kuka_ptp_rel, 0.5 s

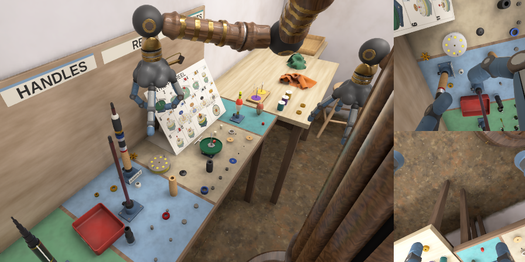R joints 37 27 -88 105 28 -104 -32, 505 8 185, 0 0 -100, 0 100 0, 195, tips 0 -110 179, 109 0 179, 0 109 179, -109 0 179. L joints 0 50 102 123 -50 -103 -16, 235 644 292, 1 0 -100, 28 -96 0, 39, tips 0 29 163, 146 0 157, 0 -29 163, -145 0 158. Torso joints 565. Base. Camera -391 301 764, 74 24 -63, 31 -95 0

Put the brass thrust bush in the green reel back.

R: PTP_REL {A1 -0.02, A2 0.03, A3 0.06, A4 0.15, A5 0.05, A6 -0.16, A7 0.05}
L: PTP_REL {A1 15.92, A2 10.74, A3 -3.15, A4 2.33, A5 -11.14, A6 2.49, A7 14.29}
L: GRIP(38.8)
SET_torso({t1 -1.3})
